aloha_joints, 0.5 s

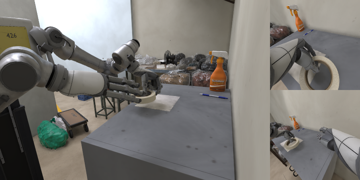R joints 40 30 -25 112 -120 67 -131, 537 50 1052, -17 67 -72, 93 34 10, 40, tips 30 104 101, 29 155 104, 5 166 110, -19 157 105. L joints 17 54 -3 122 -147 92 -94, 578 343 962, 32 -31 -90, -65 -76 3, 4, tips 17 -34 122, 21 -60 123, 7 -47 69, -11 -45 61. Torso joints 738. Camera 848 -335 1224, -45 84 -30, 89 46 -5
[0.293, 0.938, -0.050, 2.137, -2.573, 1.601, -1.638, 0.04, 0.017, -0.034, 0.122, 0.021, -0.060, 0.123, 0.007, -0.047, 0.069, -0.011, -0.045, 0.061, 0.707, 0.530, -0.444, 1.962, -2.098, 1.161, -2.279, 0.38, 0.030, 0.104, 0.101, 0.029, 0.155, 0.104, 0.005, 0.166, 0.110, -0.019, 0.157, 0.105, 0.738]

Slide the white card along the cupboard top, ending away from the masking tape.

[0.174, 1.016, 0.109, 2.033, -2.622, 1.634, -1.520, 0.00, 0.019, -0.052, 0.115, 0.023, -0.043, 0.113, 0.007, -0.048, 0.068, -0.011, -0.047, 0.060, 0.870, 0.332, -0.686, 1.917, -2.336, 1.294, -2.222, 0.38, 0.030, 0.104, 0.101, 0.029, 0.155, 0.104, 0.005, 0.166, 0.110, -0.019, 0.156, 0.105, 0.738]
